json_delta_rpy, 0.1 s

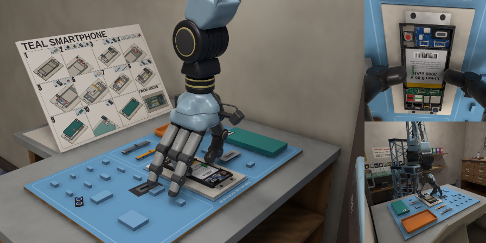R 465 -314 894, 0 -1 -100, 37 93 -1, 50, tips 0 -38 161, 30 111 168, 0 36 163, -30 111 167. Camera 226 430 1308, 33 -87 -37, -94 -35 0

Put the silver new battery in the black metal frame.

{"arm": {"position": {"x": 3.6, "y": -0.9, "z": 3.0}, "rotation": {"roll": 0.0, "pitch": 0.0, "yaw": -3.0}, "grip": 0.27, "thumb": {"thumb_x": 0.0, "thumb_y": 4.8, "thumb_z": -0.5}, "middle": {"middle_x": 0.0, "middle_y": -3.3, "middle_z": 0.0}}}
